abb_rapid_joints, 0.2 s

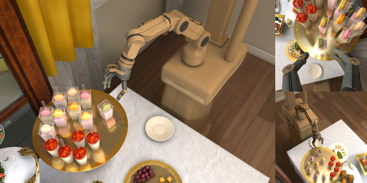R joints 11 37 52 -19 71 70, 539 -90 433, 50 -9 -86, -18 -98 0, 59, tips 0 -37 122, 10 36 123, -10 36 123. Torso joints 551. Camera 965 372 1242, -48 -38 -79, -63 78 0
MoveAbsJ [10.8,37.1,51.9,-19.4,71.2,69.8], vmax, fine, tool0;
g_MoveTo 58.6;
Set_thumb [0.0,-37.3,122.3];
Set_index [9.7,35.7,123.3];
Set_middle [-9.7,35.6,122.9];
Set_torso [550.7];

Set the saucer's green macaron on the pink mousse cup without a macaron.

MoveAbsJ [10.8,35.7,52.5,-19.9,72.5,69.5], vmax, fine, tool0;
g_MoveTo 59.6;
Set_thumb [0.0,-38.0,122.1];
Set_index [9.7,36.5,123.3];
Set_middle [-9.7,36.4,122.9];
